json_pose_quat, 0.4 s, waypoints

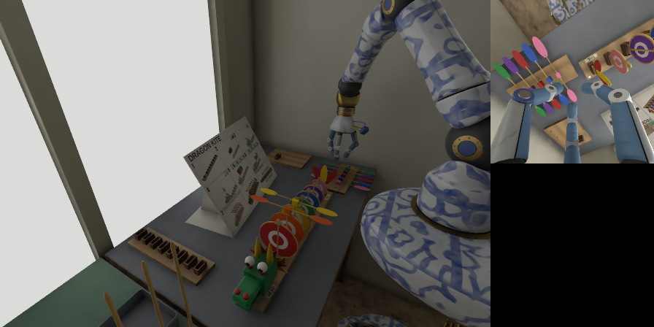R 380 -299 162, -1 8 -100, 86 50 4, 34, tips 0 -25 147, 22 13 146, -22 12 147. Base. Camera 186 618 592, 50 -73 -46, -84 -55 -4
{"arm": {"position": [0.380, -0.299, 0.162], "rotation": [0.023, -0.497, -0.867, -0.034], "gripper": 0.034, "thumb": [0.000, -0.025, 0.147], "index": [0.022, 0.013, 0.146], "middle": [-0.022, 0.012, 0.147]}, "base": [0.000, 0.000, 0.000]}

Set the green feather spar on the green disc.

{"arm": {"position": [0.370, -0.437, 0.105], "rotation": [0.029, -0.505, -0.861, -0.050], "thumb": [0.000, -0.025, 0.146]}}
